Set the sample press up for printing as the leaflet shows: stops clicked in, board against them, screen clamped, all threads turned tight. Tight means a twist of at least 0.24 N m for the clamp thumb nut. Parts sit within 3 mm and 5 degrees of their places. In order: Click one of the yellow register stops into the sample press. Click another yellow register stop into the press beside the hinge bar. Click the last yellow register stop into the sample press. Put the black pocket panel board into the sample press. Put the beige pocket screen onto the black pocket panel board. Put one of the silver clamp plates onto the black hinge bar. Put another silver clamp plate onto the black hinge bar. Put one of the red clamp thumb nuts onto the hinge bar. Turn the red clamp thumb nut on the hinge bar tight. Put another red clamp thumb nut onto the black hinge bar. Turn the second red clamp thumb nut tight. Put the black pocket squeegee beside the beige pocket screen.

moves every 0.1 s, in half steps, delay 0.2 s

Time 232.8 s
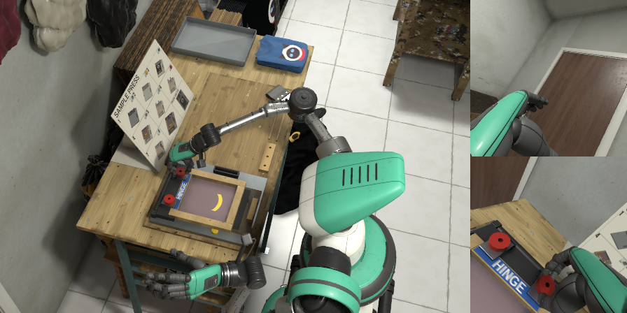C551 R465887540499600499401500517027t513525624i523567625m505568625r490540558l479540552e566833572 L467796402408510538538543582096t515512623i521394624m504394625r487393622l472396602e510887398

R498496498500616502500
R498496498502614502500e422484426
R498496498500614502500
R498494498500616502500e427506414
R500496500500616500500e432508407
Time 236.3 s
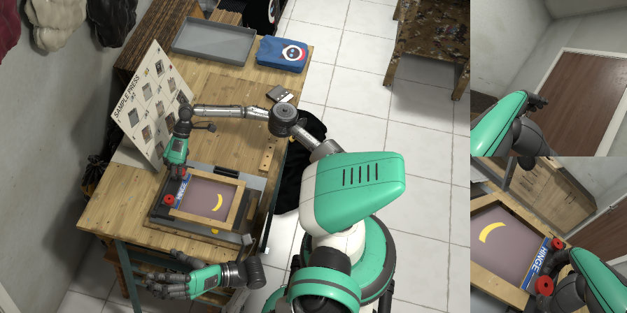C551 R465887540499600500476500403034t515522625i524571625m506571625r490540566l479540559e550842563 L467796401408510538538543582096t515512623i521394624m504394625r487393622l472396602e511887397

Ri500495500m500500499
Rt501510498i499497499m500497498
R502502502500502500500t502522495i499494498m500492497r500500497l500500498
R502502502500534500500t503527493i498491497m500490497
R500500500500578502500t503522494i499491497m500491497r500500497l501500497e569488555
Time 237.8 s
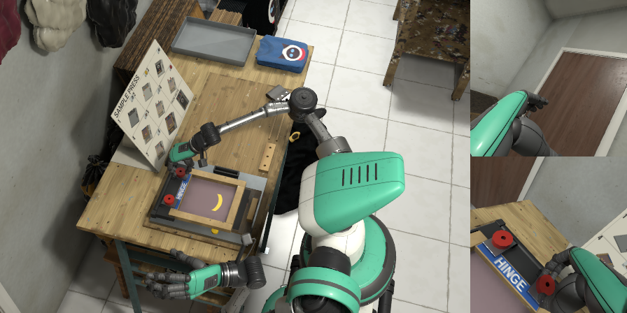C551 R465888540500600500401500512026t514525624i524566625m505567625r490541557l479541552e567833572 L467796402408510538538543582096t515512623i521394624m504394625r487393622l472396602e510887397

R496496496500614502500
R496496498500616502500i498485495r500502499e418490428
R496496498500616502500e419490418
R496494498502614502500
R496494500502614502500e431514411
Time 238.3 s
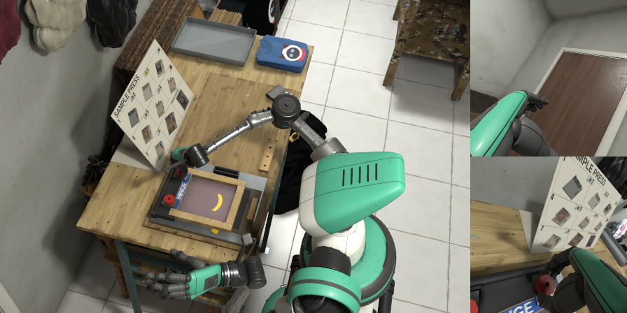C551 R465888540499600499457501590027t514525624i524566625m506567625r490542556l478542551e550830560 L468796402408510538538543582096t515512623i521394624m504394625r487393622l472396602e510887397

R498496500500612502500e440506406
R498494500500604502500e448504402
R498494500500594502500t504520495i498489497m500489496e456514403
R498492500500566502500t501507499i499496499m500496499e468514422
R498490500502534502500t500499500i500501500m500501500e484504451
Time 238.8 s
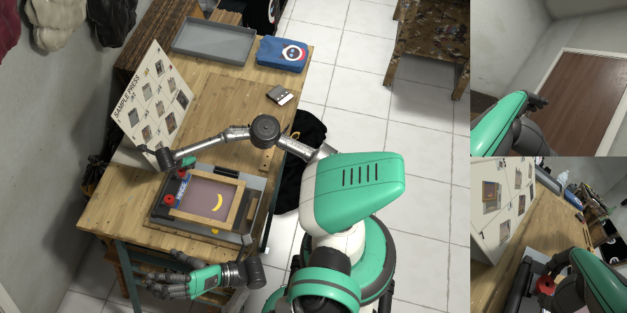C551 R465888540500600499554501584027t514525624i524566625m506567625r490543556l478542551e533832537 L467796401408510538538543582096t515512623i521394624m504394625r487393622l472396602e510887397

R498488500502500502500t500499500i500501500m500501500e501484492
R498488500500470502500t501498500i500501500m500501500e514462525
R500492500500438500500t501498500i500502500m500501500
R500496500502412498500t501495500i500505500m500504499r500499501l500499501
R500498498502398498500t501495500i500507500m500506499r500499502l500499504
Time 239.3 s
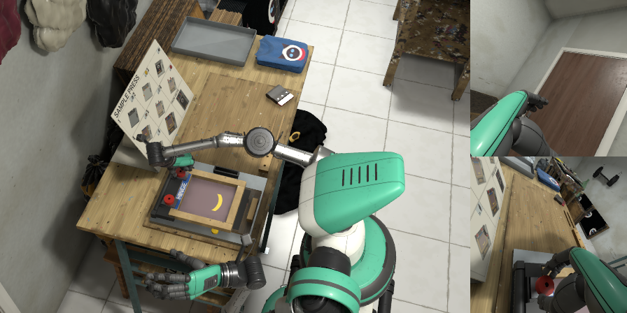C551 R464887540499600500570501572032t513523624i524569626m506571626r490543556l478542551e530830529 L467796401408510538538543582096t515512623i521394624m504394625r487393622l472396602e510887397

R500500498500392498500m500505499r500498506l500499503e558454574
R502502496500390498500i500502500m501502500r500499504l501499506e563476581
R504502496500390498500r500497504l501499504
R504502498500390498500r500498503l501499504
R502500498500390498500r500499503l500500502
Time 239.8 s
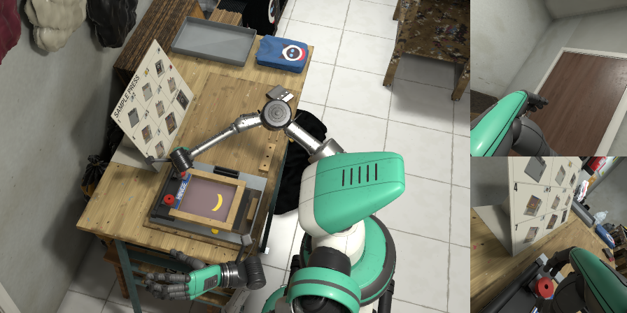C551 R464887540500600500486500599043t514518624i524576626m506577625r490541561l478540555e544818548 L467796401408510538538543582096t515512623i521394624m504394625r487393622l472396602e510887397

R504500498500390500500l500500501e574520568
R504500500500390500500r500500502
R504502500500398500500r500501502e556530546
R502502502498408500500
R500502502498414498500
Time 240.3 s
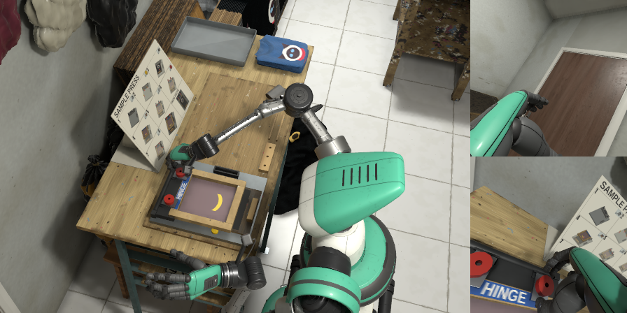C551 R465886539500600501408499539043t514518624i524576626m507576625r490539565l478539559e563822567 L467796401408510538538543582096t515512623i521394624m504394625r487393622l472396602e510887397

R498502502500418498500
R498502502500418498500e493558509
R500502502498414498500e476574502
R502504504498408498500
R502502504500400498500t501504500i500494500m500495500
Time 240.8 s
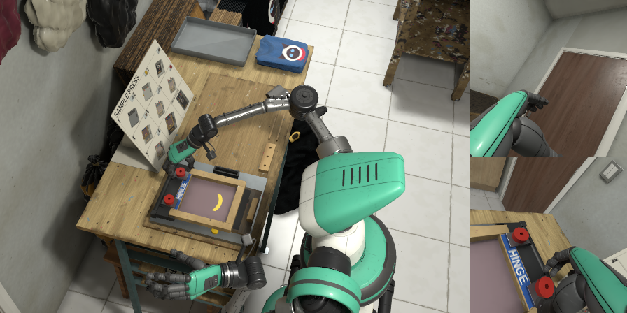C551 R465886539499600501408500461043t514518624i524576626m507576625r490540566l479539559e567832572 L467796401408510538538543582096t515512623i521394624m504394625r487393622l472396602e510887397

R500500502500394498500t501505500
R500502498500406498500i500494500m500495500
R500506496500446498500t500504500i500494500m500495500
R500508498t500503500i500494500m500495500
Rt499499500i500493500m500495500
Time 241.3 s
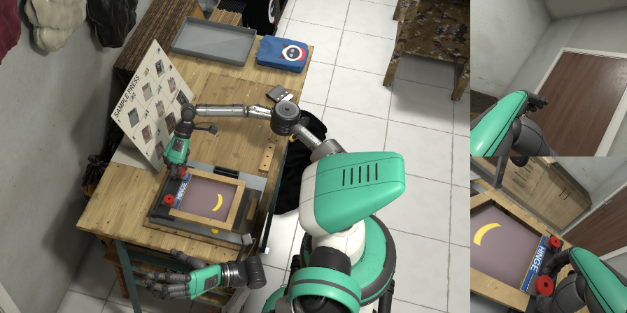C551 R465887540498600500472499404034t515522624i524570626m507571625r490540566l479539559e551842564 L467796402408510538538543582096t515512623i521394624m504394625r487393622l472396602e510887397

Ri500498500m500495500
Rt500504499i499497499m500499499
R500502502t501517497i498493498m499495498r500500498l500500499
R500500502500518500500t502527493i498488496m499491496r500500497l501500497
R500500502500560500500t502529491i498485495m499488495r500500497e556490544
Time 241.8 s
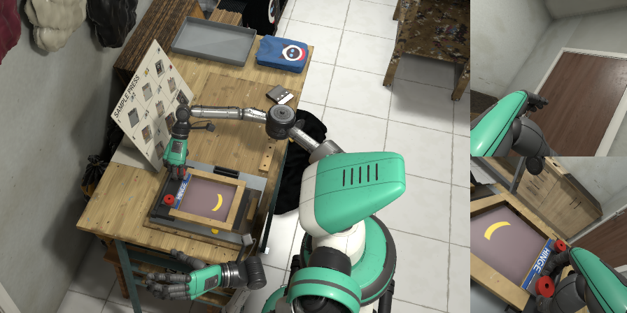C551 R465888539499600500479500402029t515521624i524564626m507566625r490540566l479539559e549843561 L467796401408510538538543582096t515512623i521394624m504394625r487393622l472396602e510887397

R500500500500594502500t503529491i498484495m500487495r500500497l501501497
R500500500498602502500m500486495r500500497
R500500498498600504500r500500497l500500498e561474533
R500500498498594502500r500500497l500500498
R502500498498590502500
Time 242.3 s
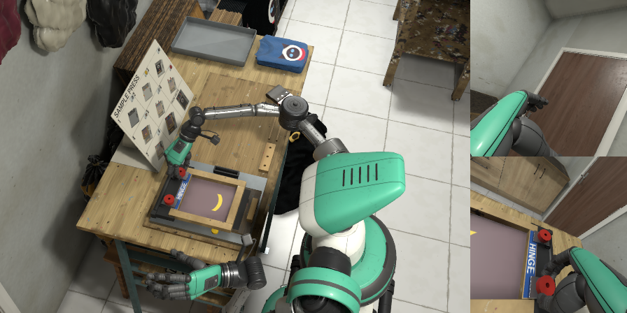C551 R465888540500600501430500429026t514524624i525563626m507566625r490540562l479540555e562840571 L468796401408510538538543582096t515512623i521394624m504394625r487393622l472396602e510887397

R500498498498590502500r500501497l500501498
R500498498498592502500
R500498498500596502500t507528491m499485494l500501498
R500498498500602500500r499501499
R500498498500610500500
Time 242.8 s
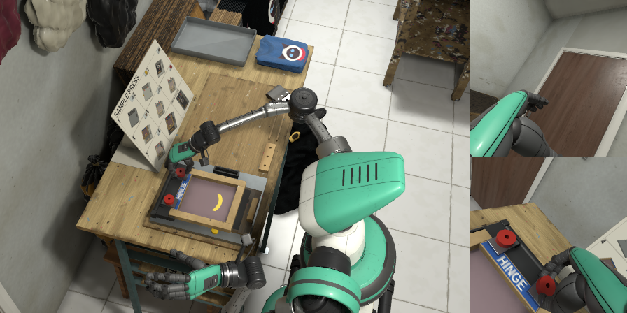C551 R465888540500600499400500497025t513525624i525563626m507567625r490541558l479541553e567834573 L467796402408510538538543582096t515512623i521394624m504394625r487393622l472396602e511887397

R500496498500614502500
R498496498502616502500t507527491i496484494r500501499e416488430
R498496498502616500500e419484420
R498496498500614500500
R498494498500614500500e431514415
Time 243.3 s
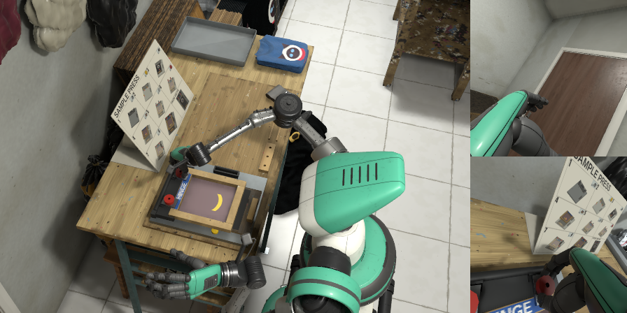C551 R464888540499600499450500587025t514525624i525564626m507567625r490542556l478541551e551831562 L467796402408510538538543582096t515512623i521394624m504394625r487393622l472396602e510887397

R500496498500614500500e438506407
R500496498502608500500e446502400
R500494498502600502500t506527491m499486494r500501500e452510402
R500492498500578502500t503513497i499492498m499493498e461516415
R498490498500548500500t500499500i500499500m501500500r500499500e479510435
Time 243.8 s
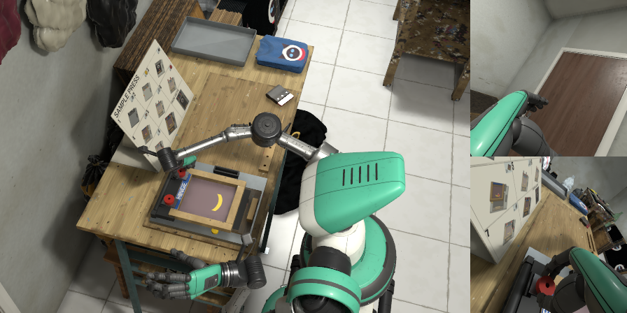C551 R465888540500600500548501588025t515524624i523564626m507566625r490542556l478541551e534832539 L467796402408510538538543582096t515512623i521394624m504394625r487393622l472396602e510887397

R498488498500512500500i500501500m501501500r500499500e494492474 Le500500500
R498488498500482500500t500498500i500501500m500501500
R498488498500450500500t500498500i499501499m500501499
R500498496500420500500t500496500i499502499m500501499
R500498498500402500500t500493500i499511499m500507499r500498502l501498502e548438570
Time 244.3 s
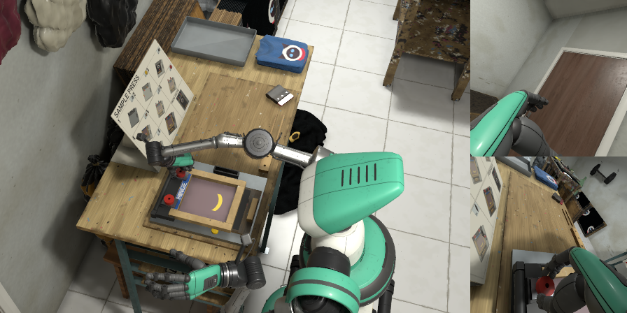C551 R464887540499600500573500569030t515523624i524567626m507570626r490542556l478541551e530831528 L467796401408510538538543582096t515512623i521394624m504394625r487393622l472396602e510886397

R500498498502394498500t500496500i500511499m500507499r500499506l500498505
R504500496502390496500i501507499r500499506l500498505
R504502496500388498500i501501500m500501500e567486585
R504500496500390498500i500498500m500499500r500500502
R504500498500390498500r500500502l501500502
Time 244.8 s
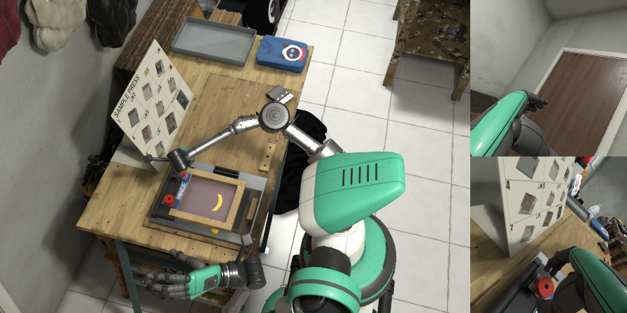C551 R464887540500600500494500600045t515517624i523578625m507577625r490540561l478539555e543818546 L467796401408510538538543582096t515512623i521394624m504394625r487393622l472396602e510887397

R504500498500390498500i500499500r500500502
R502500500500390500500r500500502e569526563
R502502500500394500500r500500502l500500502
R502502502500404500500
R502502502498412500500e526530524
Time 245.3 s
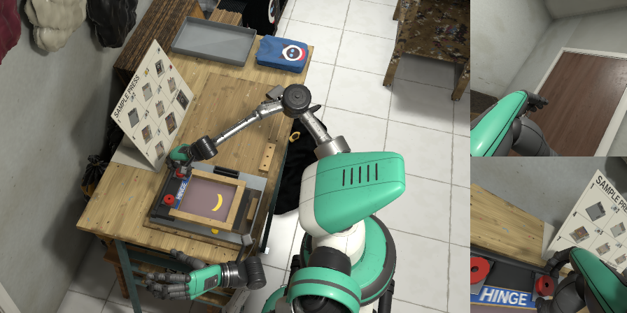C551 R464887539500600501412500547044t515517624i524576625m507576625r490540565l479539558e561821566 L467796401408510538538543582096t515512623i521394624m504394625r487393622l472396602e510887397

R500502504498416498500
R500500502498418498500e499550512 Le500500498
R500502500500418498500e487572507
R500502504500412498500
R500504504500402496500t500502500i500498500m500498500
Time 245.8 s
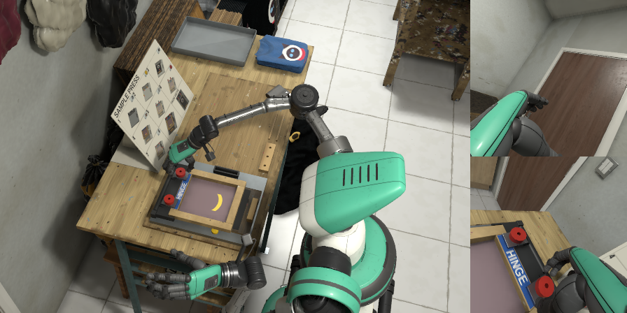C551 R465886539499600501406500466044t515517624i524576625m507576625r490540566l479539560e567831572 L467796401408510538538543582096t515512623i521394624m504394625r487393622l472396602e511887397

R500502502500396496500t500505500i500496500m500496500
R502502498500396498500i500496500m500496500
R502502498498430498500t500504500i500496500m500496500
R502506498498470498500t500504500i500496500m500496500
R502506500t500499500i500496500m500496500
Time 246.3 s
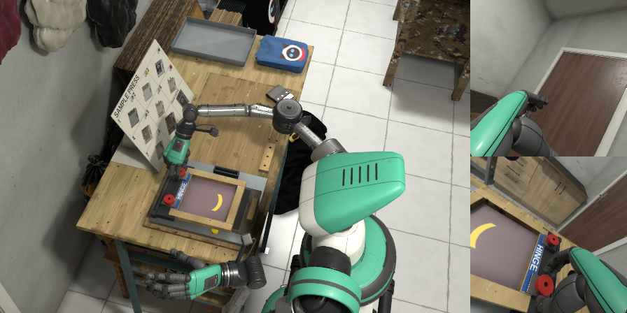C551 R465887540499600501458500409038t515520624i524573625m507574625r490540566l479539560e553842565 L467796402408510538538543582096t515512623i521394624m504394625r487393622l472396602e510887397

Ri500496500m500496500
Ri500496500m500496500
Ri500496500m500501500
Ri500496500
Rt501505500i500499500m500498500
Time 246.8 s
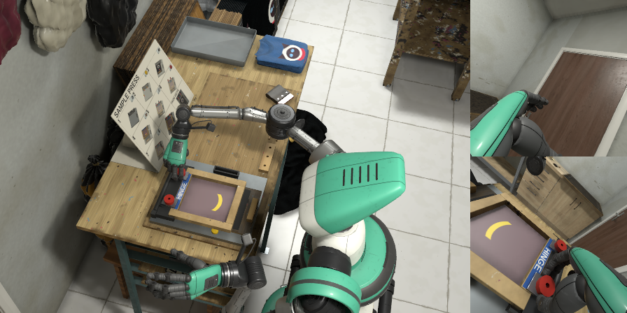C551 R465888540499600499480499402031t515521624i524567625m507568625r490540566l479539560e549843562 L467796401408510538538543582096t515512623i521394624m504394625r487393622l472396602e510887397

R500500502t501513498i499496499m500493499r500500497l500501498
R500500504t501514497i499495498m499493498l501500497
Rt501515496i499493497m499492497r500500497l501501497
Rt501516496i499491497m499491496r500500497l501501497
Rt501518495i498490497m500489496r500500497
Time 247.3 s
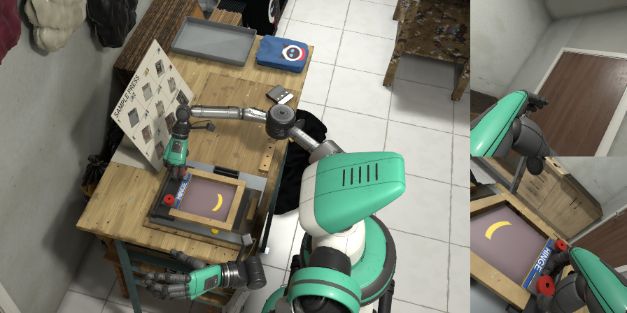C551 R465888540499600499480499402027t515524624i524566625m507567625r490540564l479539558e549843561 L467796401408510538538543582096t515512623i521394624m504394625r487393622l472396602e510887397

Rt502521494i498489497m500488496r500500497l500500498
R500500500500522500500t502525492i498487496m500486495r500500497l500500498
R500500500500566500500l500500498
R500500502500596502500r500501497l500501498e579482558
R500500500500604502500l500501498
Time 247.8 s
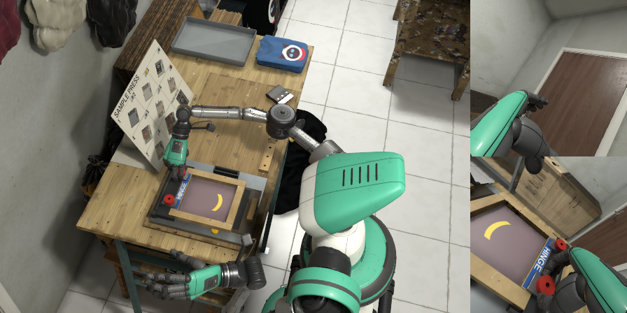C551 R465888540499600500474499403026t515525624i524565625m507567625r490540560l479540554e551843563 L467796401408510538538543582096t515512623i521394624m504394625r487393622l472396602e510887397

R500500500498600502500
R500500500498594504500m499486494r499501499l500501499
R500498500498590502500
R500498500498588502500e504468498
R500498498500592502500r500502499e491482493
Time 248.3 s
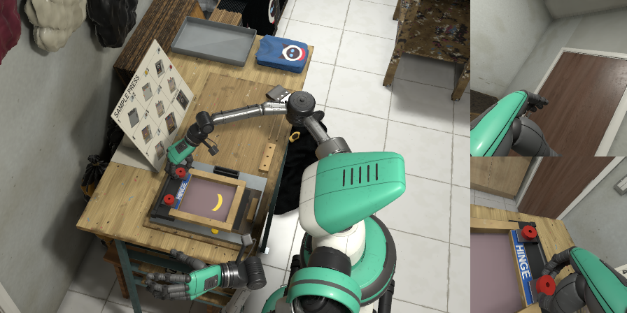C551 R465888540500600500409500459026t515525624i524565625m507567625r490541557l478541551e567837573 L467796401408510538538543582096t515512623i521394624m504394625r487393622l472396602e511887397

R500498498500596502500
R500498498500604502500
R500496500500610500500
R498496500500614500500e425482444
R498496500500614500500
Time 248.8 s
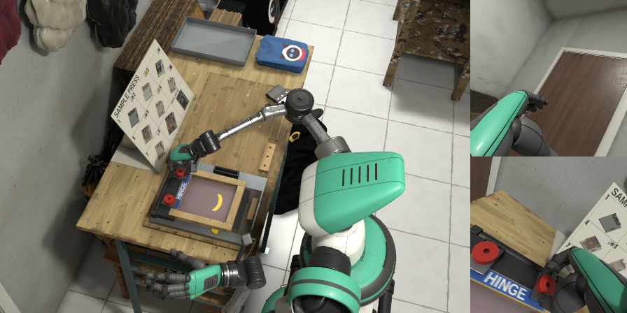C551 R464888540499600499410500543026t514525624i524565625m507567625r490543556l478542551e563833570 L467796402408510538538543582096t515512623i521394624m504394625r487393622l472396602e510887397

R500496500502614500500e422486422
R500494500502614500500
R500494502500616500500e429512413
R500494502500614500500e438506407
R502494500500606500500e446502404
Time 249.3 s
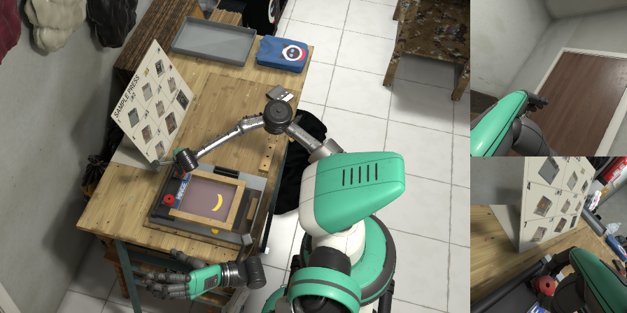C551 R464889540499600500491500600026t514525624i524564625m507567625r490543556l478542551e543831553 L467796401408510538538543582096t515512623i521394624m504394625r487393622l472396602e510887397

R502494500500598502500t504523493i498490497m499487495e452512405
R500492500500574500500t502510498i499495499m499494498e467514414
R500490500500544500500t500499500i500501500m501500500e479508437
R500488498500508500500t500499500m501501500e496490480
R500488498500478500500t501498500i500501500m500501500
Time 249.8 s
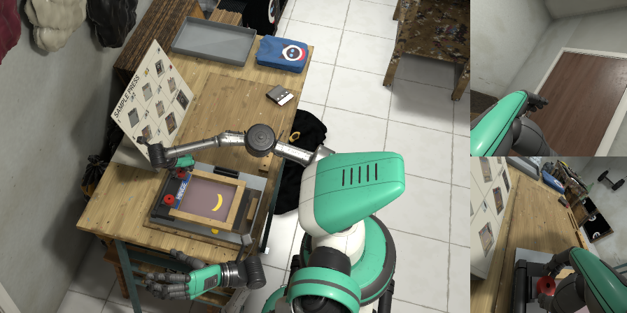C551 R464889541500600500572500569026t513525624i524565625m506567625r490543556l478542551e530834530 L467796401408510538538543582096t515512623i521394624m504394625r487393622l472396602e510887397

R500494498500446500500t501498500i500502500m500501499
R500496498500418498500t500496500i500504500m500503499
R502498498500402498500t501495500i500508500m500506500r500498504l501498502e548442568
R502500498500394498500i500507500l500499503
R504500496500390498500i500505500r500498507l501498506
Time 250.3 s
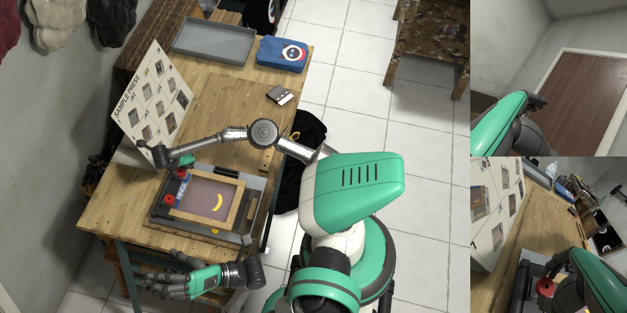C551 R464887541499600500549500587033t513521624i524568625m507571625r490543556l478542551e534826536 L467796401408510538538543582096t515512623i521394624m504394625r487393622l472396602e510887397

R504502496500390498500r500500504l500500504
R502502496500390498500r500500504l500500502
R502502498500388498500i500501500l500500502
R504500498500388500500r500500502
R504500498500390500500
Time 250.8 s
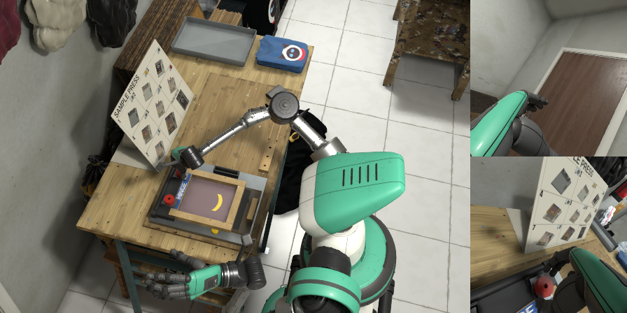C551 R464887540500600500453500588043t514517624i524575625m507576625r490541563l478540557e550818556 L467796401408510538538543582096t515512623i521394624m504394625r487393622l472396602e510887397

R504502500500396500500r500499501l500500501
R502502502500406500500r500499501e543530535
R500500502500414500500
R500502502500416498500r500500501l501499501
R500502502498418498500e497552510
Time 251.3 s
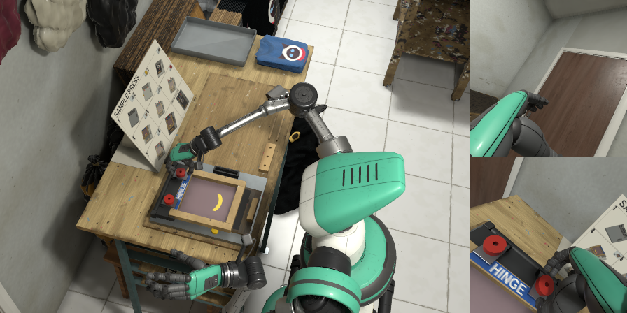C551 R465887540499600501401499511043t514517624i524576625m507576625r490540565l478540559e567825570 L467796402408510538538543582096t515512623i521394624m504394625r487393622l472396602e510887397

R498502502498416498500e480568504
R500504502500410498500e467568493
R502504502500402496500t501503500i500498500m500497500
R502502502500396496500t501505500i500495500m500495500
R500500498498398498500m500495500
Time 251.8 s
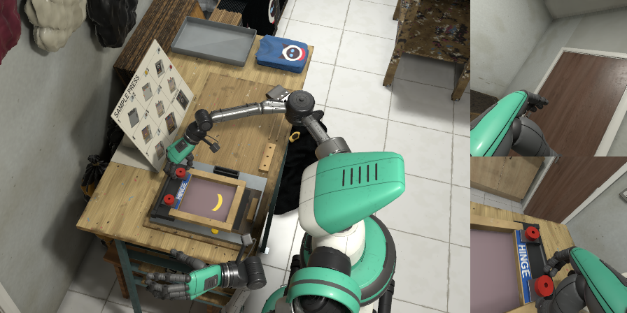C551 R465887540499600501422500437043t514517624i524576625m507576625r490540566l479539560e564838572 L467796402408510538538543582096t515512623i521394624m504394625r487393622l472396602e510887397

R500504496498434498500t500504500i500496500m500495500
R502508498500474498500t500503500i500496500m500495500
Rt500503500i500496500m500495500
R502502502t500498500i500496500m499500500
Ri500496500
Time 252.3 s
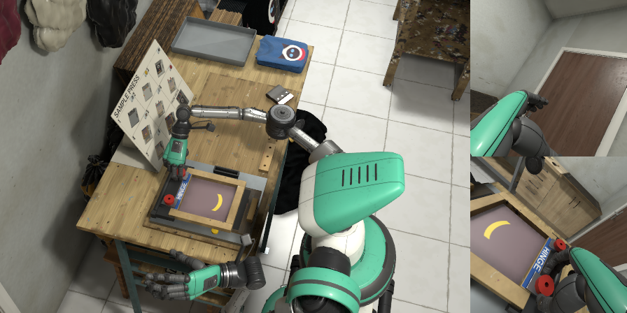C551 R465888540499600500479499402033t515522624i524570625m507569625r490540566l479539560e549843562 L467796401408510538538543582096t515512623i521394624m504394625r487393622l472396602e510887397

Rt501506499i499498499m500495498r500500499
R500502502500508500500t501518496i499493498m500490497r500500497l500500498
R500500502500546500500t502527492i498488496m500486495e541492535
R502500500500586500500t503527491i498487496m499486494r500500497l501500497
R502500500498602502500i498487496m499486495r500500497
